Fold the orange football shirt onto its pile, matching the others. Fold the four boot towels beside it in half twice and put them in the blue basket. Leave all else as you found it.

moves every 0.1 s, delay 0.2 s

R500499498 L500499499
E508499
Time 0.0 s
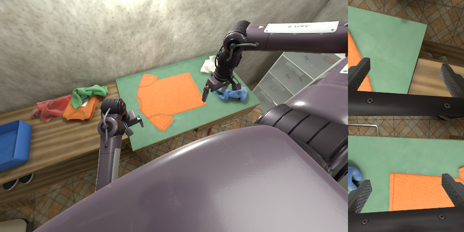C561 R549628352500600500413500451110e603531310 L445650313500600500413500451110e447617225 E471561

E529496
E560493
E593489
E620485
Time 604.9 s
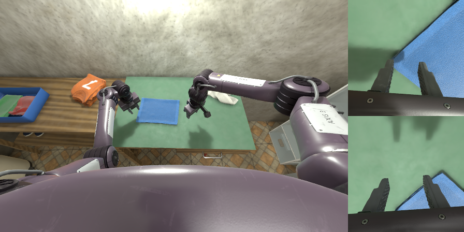C560 R529662348500599511417506444052e585565302 L438670359505600504585493552038e437610272 E500560

R515496500500516501500 L502501506500517499500e495492513
R514496500501515502500 L502501506500517499500
R513496501501515502500 L503501506500516499500
R512497500500515502500 L504502506500515499500
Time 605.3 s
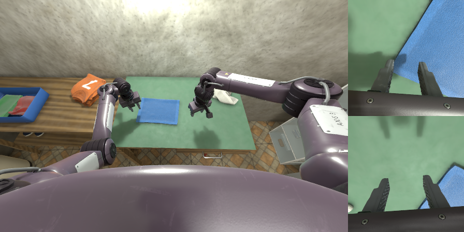C560 R535661349500599512406504466052e590564300 L439671363508600502596492528038e435606277 E500560

R511498500500514502500 L503502506501514499500
R511499500500513501500 L503502505501514499500
R509498500500512501500 L503503504500513499500
R508498500501511501500 L503503504500511499500
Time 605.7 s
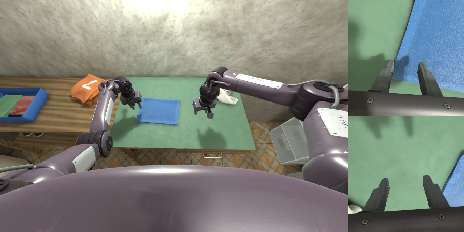C560 R540660349500599512401502487052e593565297 L440673366509600500599491506038e432602282 E500560

R507499499501509501500 L503502504500510499500
R506499499500508501500 L503502503500508499500
R503499499 L502501501501505500500
hold
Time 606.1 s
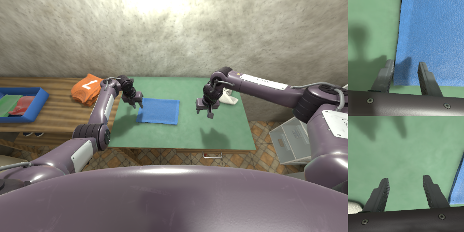C560 R543660350500599512400500500052e596566296 L441674368510599498599490493038e431598287 E500560

R500499499
L500498498
hold
hold
hold
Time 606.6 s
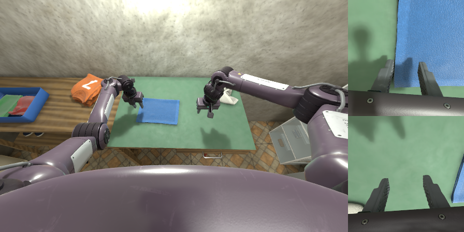C560 R543660350500599512400500500052e596566296 L441675368510600499599490491038e431598287 E500560

R499499499 L500498498
hold
R499499499
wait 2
L500502499
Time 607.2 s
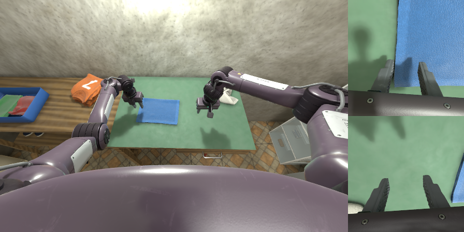C560 R543660350500599512400500500052e596566296 L441674368510600499599490491038e431598286 E500560

L500505499
L499507498
L499508497
L499509498500499499500
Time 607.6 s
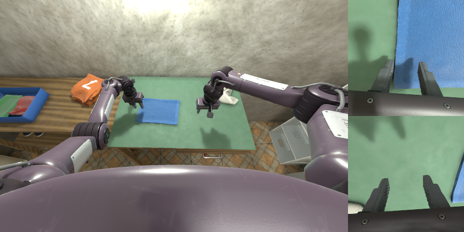C560 R543660350500599512400500500052e595566296 L441677368510600499599490491038e431597287 E500560

L499510498
L500510498
L500510499
L500509499
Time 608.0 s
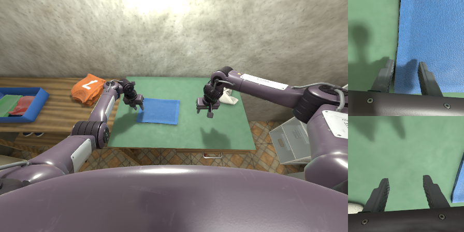C560 R543660350500599512400500500052e596566296 L441682368511599499599489492038e430597288 E500560

L500508498
L499507497
L499505498
L500502498
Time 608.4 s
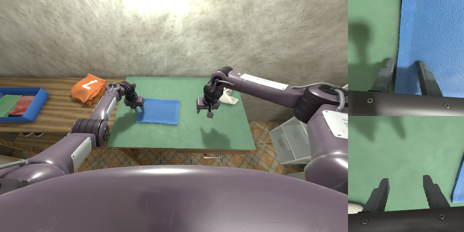C560 R543660350500599512400500500052e595566296 L441686368511599499599489492038e431595289 E500560

hold
hold
hold
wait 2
L500500498
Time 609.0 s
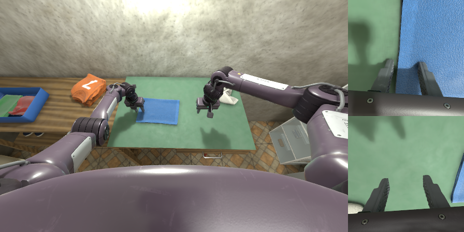C560 R543660350500599512400500500052e595566296 L441687368511599499599489492038e431595290 E500560

L500502498
L501502498
L501502497
L501502497
L501502497
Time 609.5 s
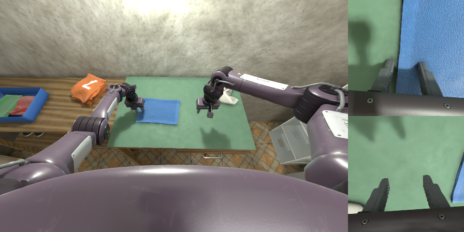C560 R543660350500599512400500500052e595566296 L441689368511599499599489492037e431594290 E500560

L501503497
L501502497500500500494
L502502497
R500500500 L503502497500500500488
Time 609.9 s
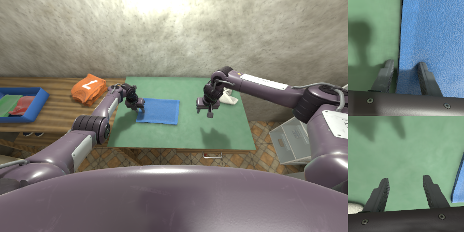C560 R543660350500599512400500500052e595566296 L441689368511599499599489492037e432593292 E500560

L504501497
L501502497500500501490
L502502497
L501502496500499501495
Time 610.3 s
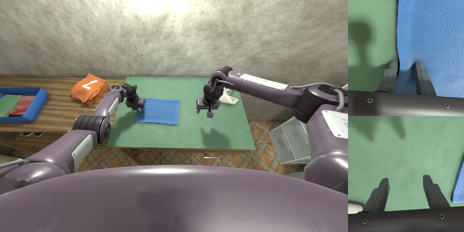C560 R542660350500599512400500500052e595566296 L442689368511599499599489491017e432594292 E500560

L502502496
L502502496500500500494
L503502496
L503502496500500500495
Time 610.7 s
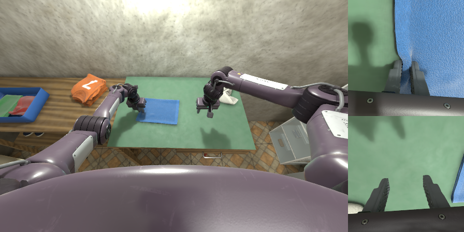C560 R543660350500599512400500500052e595566296 L443689368511599499599489492011e433594291 E500560

L504501496499500500495
L504502496499500500495
L503502496500500500500
hold
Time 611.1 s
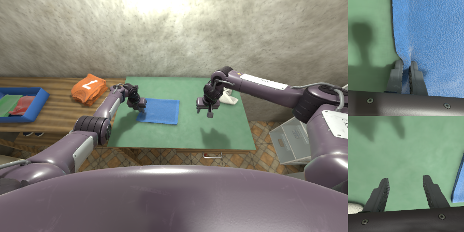C560 R543660350500599512400500500052e595566296 L444689368511599499599489492009e433594291 E500560

L502501496
hold
hold
L502495497500500500500
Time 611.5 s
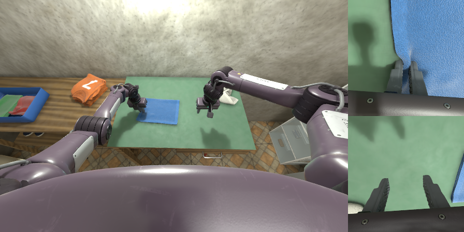C560 R543660350500599512400500500052e595566296 L445689368511599499599489492009e433595291 E500560

L503492496
L503489496501500500500
L503486497502500501500
L504485497
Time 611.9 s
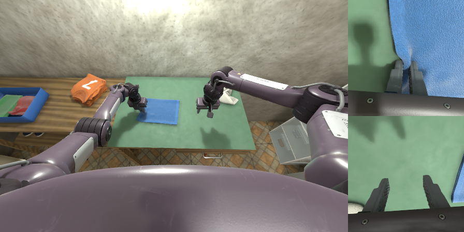C560 R543660350500599512400500500052e595566296 L446686367511599500599489492009e432597288 E500560

L506485497
L507485498501500500500
L508485498502500501500
L509485497
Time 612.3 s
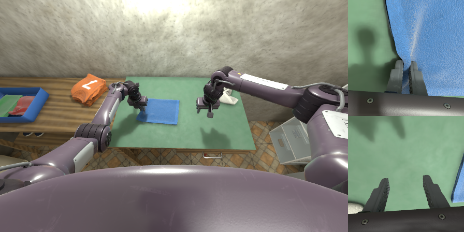C560 R543660350500599512400500500052e595566296 L448680367510600502599490492009e432600285 E500560

L510485497501500501500
L513486497501500501500
L516486497502500500500
L517486497502500500500
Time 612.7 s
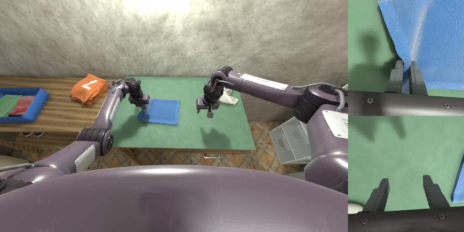C560 R543660350500599512400500500052e595566296 L453674366508600504599492492009e434602283 E500560

L517488497501500501500
L519490497501500501500
L519492497501500501500
L520494496501500501500
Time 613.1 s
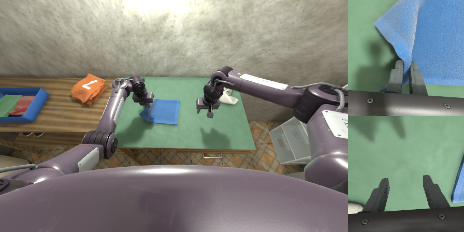C560 R543660350500599512400500500052e595566296 L460669366507600506599493492009e438604281 E500560

L521494496501500501500
L521495497501500502500e510500500
L521497497
L520499496500500501500
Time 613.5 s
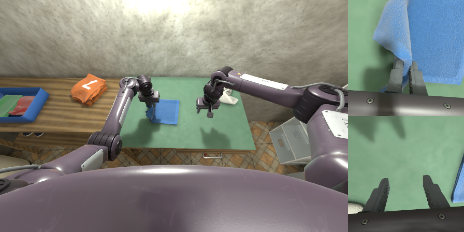C560 R543660350500599512400500500052e595566296 L470667365505600508600496492009e442605280 E500560

L520501497500500501500
L520503497500500501500
L520505497499500501500
L519506497499500501500
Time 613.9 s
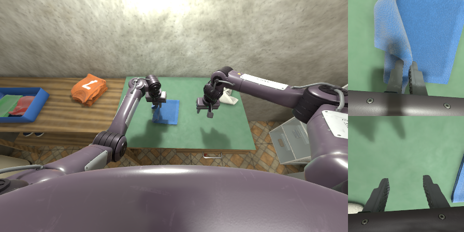C560 R542660350500599512400500500052e595566296 L478667364503600507600497492009e446604281 E500560

L518507497499500502500
L515508497
L514508497
L512509497499500500500
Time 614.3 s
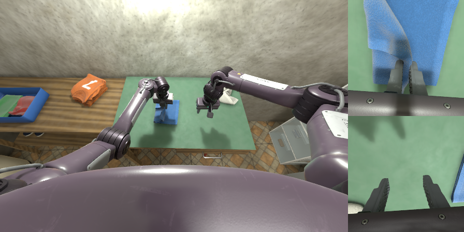C560 R542660350500599512400500500052e595566296 L486671363501600505600500492009e449601284 E500560

L511509497
L509510498499500500500
L509511498499500500500
L508510498499500500500
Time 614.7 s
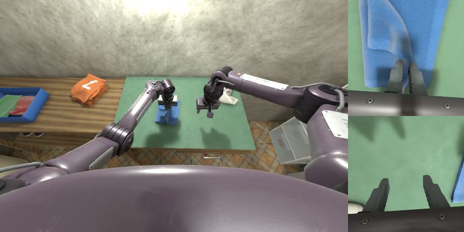C560 R542660350500599512400500500052e595566296 L492675363501600504600500492009e452599286 E500560

L506510497499500500500
L505510498499500500500
L504508498
L501504498
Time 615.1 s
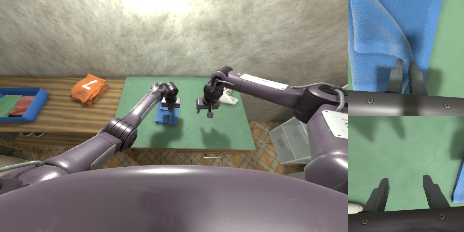C560 R542660350500599512400500500052e595566296 L496681363500600502600500492009e456595289 E500560

hold
hold
hold
hold
L498498497
